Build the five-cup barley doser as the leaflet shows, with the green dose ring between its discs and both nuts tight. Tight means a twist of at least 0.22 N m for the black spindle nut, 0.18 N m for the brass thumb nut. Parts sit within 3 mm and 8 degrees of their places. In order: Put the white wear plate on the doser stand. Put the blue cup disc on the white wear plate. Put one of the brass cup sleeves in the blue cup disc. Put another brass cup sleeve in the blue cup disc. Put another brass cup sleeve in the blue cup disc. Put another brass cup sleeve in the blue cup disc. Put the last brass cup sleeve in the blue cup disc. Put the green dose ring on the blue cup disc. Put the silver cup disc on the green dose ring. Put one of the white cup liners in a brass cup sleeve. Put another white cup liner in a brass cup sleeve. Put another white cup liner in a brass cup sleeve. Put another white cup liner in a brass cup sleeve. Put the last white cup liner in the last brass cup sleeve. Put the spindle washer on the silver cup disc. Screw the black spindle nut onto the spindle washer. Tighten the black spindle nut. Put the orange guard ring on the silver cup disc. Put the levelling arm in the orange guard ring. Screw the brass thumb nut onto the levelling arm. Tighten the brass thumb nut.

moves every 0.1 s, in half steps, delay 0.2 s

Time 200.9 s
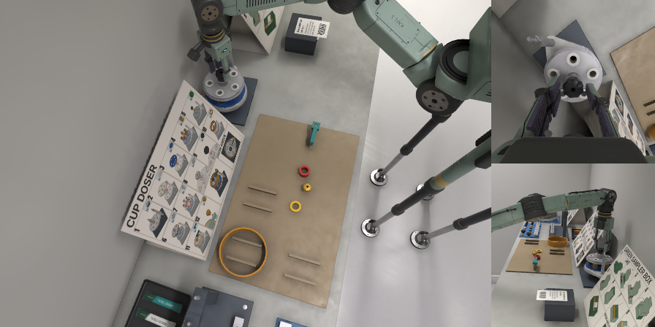C567 R469697408499600500578501438045e557647426

R500500500500382500500e497512505
R502500501500378500500
R500500500502380501500
R500500500502380501500e493512503
R500500500501382498500
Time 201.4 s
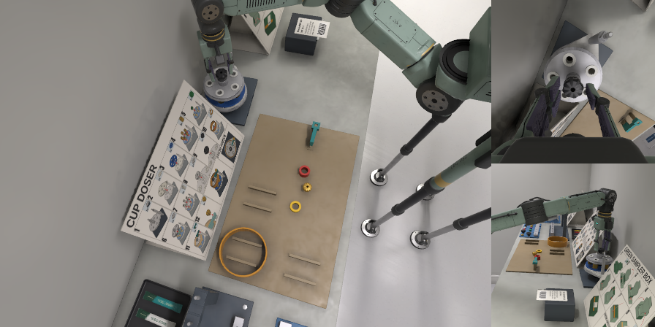C567 R469697408499600500594501534045e557651428

R500500500500380500500e494510501
R500502500500380500500
R500500500500382500500e497510501
R500500500500382500500
R498498499500380500500e494510498
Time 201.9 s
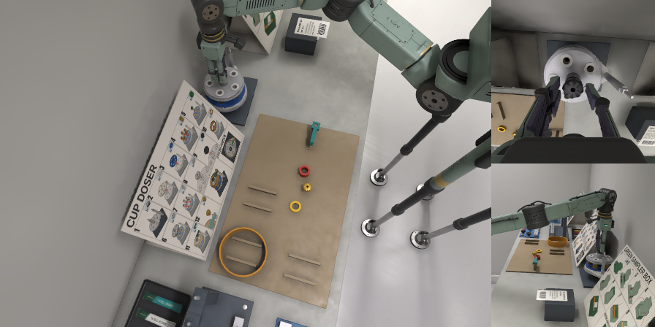C567 R469697409500600499501501600045e556655429

R500500500500382500500
R500500500500380500500e496508499
R499502502502380501500
R498500499502380501500e498504499
R500500500500382500500
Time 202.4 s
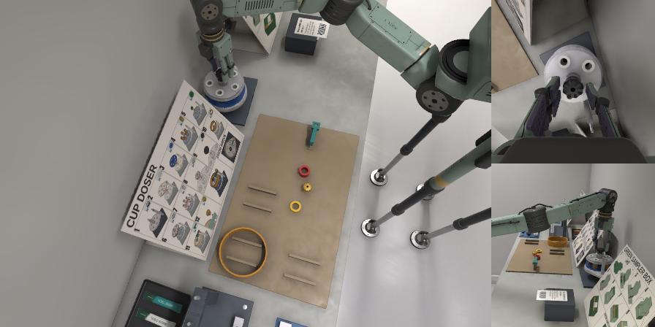C567 R469697409500600500410500543045e554658429

R500500500500378500500e497506501
R500502500500382500500
R500500500500384500500e500502500
R500500500500382500500
R500500500500380500500
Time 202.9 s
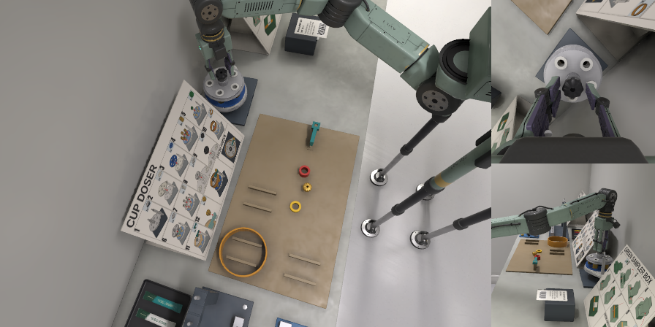C567 R469697408500600500421500439045e554660429

R500500500500378500500e497508501
R500500500500388500482
R500500500500428500500
R500500500500476500500
R500500500
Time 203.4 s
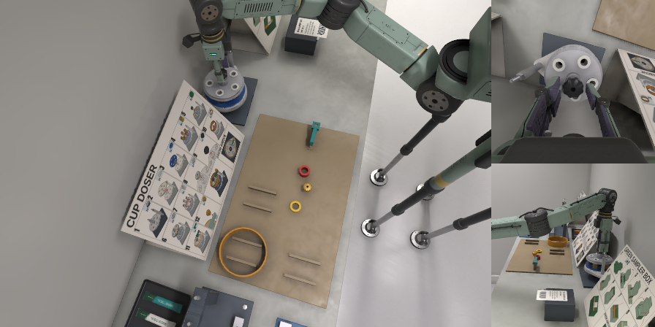C567 R469697408500600500506500400040e553662429

hold
hold
hold
hold
R502500501500550500500e504490501
R502500501500598500500
